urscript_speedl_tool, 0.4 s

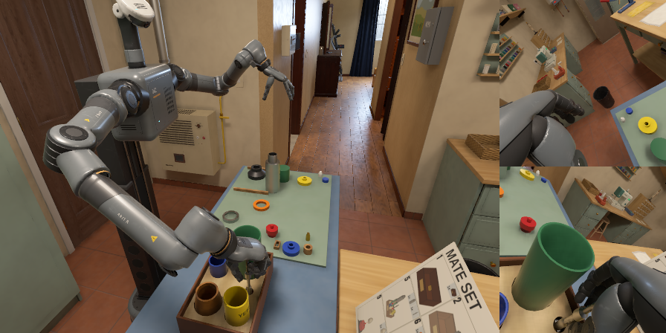R -23 543 476, 0 100 0, 92 0 40, 25, tips 15 24 123, 25 66 124, 6 65 124, -13 42 60. L 115 287 1219, 0 100 0, -99 0 11, 96, tips 17 13 122, 29 -106 123, 6 -107 125, -18 -107 121. Base. Camera 663, -2 46 89, 100 4 0

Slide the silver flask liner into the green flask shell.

speedl(in_tool([-0.001, 0.000, -0.080, 0.00, 0.00, 0.00]), a=5) # right
rq_move(187) # right
set_thumb([0.001, 0.008, 0.002]) # right
set_index([0.000, 0.000, 0.000]) # right
set_middle([0.000, 0.000, 0.000]) # right
set_ring([0.000, -0.002, 0.009]) # right
speedl(in_tool([0.000, 0.000, 0.000, 0.00, 0.00, 0.00]), a=5) # left
rq_move(0) # left
set_thumb([0.000, 0.000, 0.000]) # left
set_index([0.000, 0.000, 0.000]) # left
set_middle([0.000, 0.000, 0.000]) # left
set_ring([0.000, 0.000, 0.000]) # left
set_base([0.000, 0.000, 0.000])
